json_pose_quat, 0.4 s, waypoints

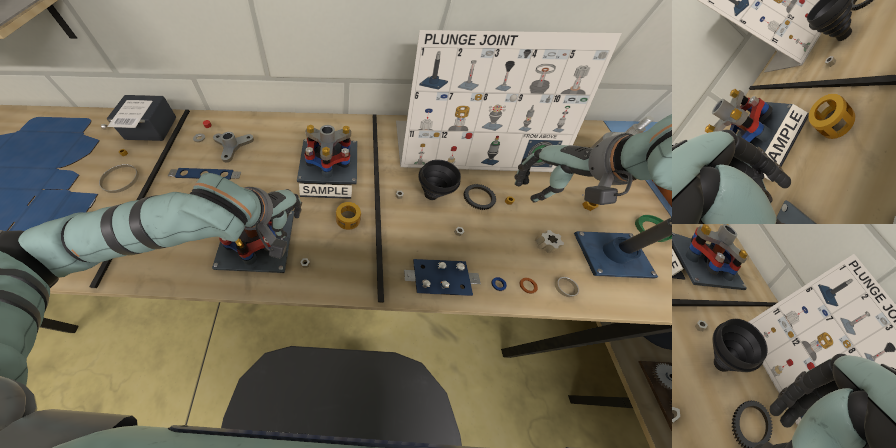R 460 -322 163, 0 0 -100, 94 34 0, 25, tips 13 21 105, 18 58 106, 4 58 105. L 407 115 88, 0 0 -100, -92 38 -1, 23, tips 13 -16 105, 13 -66 106, 5 -37 62. Base. Camera 138 4 543, 52 4 -86, 6 -100 -1
{"right": {"position": [0.460, -0.322, 0.163], "rotation": [0.000, -0.575, -0.818, 0.000], "gripper": 0.025, "thumb": [0.013, 0.021, 0.105], "index": [0.018, 0.058, 0.106], "middle": [0.004, 0.058, 0.105]}, "left": {"position": [0.407, 0.115, 0.088], "rotation": [0.000, -0.556, 0.831, -0.003], "gripper": 0.023, "thumb": [0.013, -0.016, 0.105], "index": [0.013, -0.066, 0.106], "middle": [0.005, -0.037, 0.062]}, "base": [0.000, 0.000, 0.000]}

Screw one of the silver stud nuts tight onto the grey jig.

{"right": {"position": [0.460, -0.323, 0.163], "gripper": 0.026, "thumb": [0.013, 0.020, 0.105]}, "left": {"position": [0.363, 0.088, 0.047], "rotation": [0.000, -0.380, 0.925, 0.000], "gripper": 0.016, "thumb": [0.013, -0.020, 0.104], "index": [0.013, -0.056, 0.104], "middle": [0.005, -0.037, 0.061]}}
